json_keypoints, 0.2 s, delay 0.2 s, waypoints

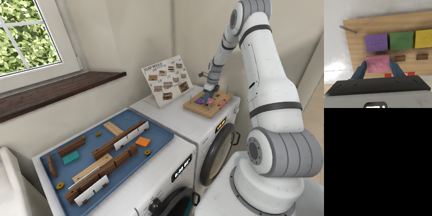R 473 -438 924, 10 1 -100, 3 -100 -1, 65. Base. Camera 78 351 1424, 61 -57 -54, -71 -70 -7
{"arm": {"points": [461.7, -439.9, 1043.5, 472.0, -395.9, 924.5, 474.3, -481.1, 923.7]}, "base": [0.0, 0.0, 0.000]}

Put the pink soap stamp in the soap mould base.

{"arm": {"points": [461.7, -439.9, 1038.3, 472.3, -400.7, 919.2, 474.3, -476.3, 918.5]}, "base": [0.4, 0.0, 0.000]}
